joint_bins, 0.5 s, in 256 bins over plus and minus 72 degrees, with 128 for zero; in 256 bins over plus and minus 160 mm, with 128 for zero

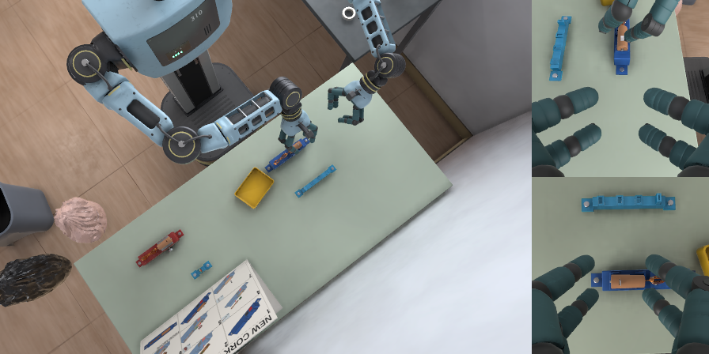R joints 76 -4 -94 81 -131 87 2, 484 106 105, 47 -4 -88, -6 -100 2, 45, tips 19 -31 131, 19 30 131, -19 30 131, -19 -30 131. L joints 51 62 -59 85 -62 74 -172, 488 240 119, -3 -71 -70, -100 4 0, 34, tips 19 25 111, 19 -25 111, -19 -24 111, -19 24 111. Torso joints 690. Base. Camera 625 -145 1221, -11 8 -99, 62 78 0

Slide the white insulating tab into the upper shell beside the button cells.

133 129 133 145 133 142 137 104 128 128 128 128 128 128 128 128 128 128 128 128 128 128 128 128 128 128 128 84 128 128 128 128 129 128 128 128 128 128 128 128 128 128 128 128
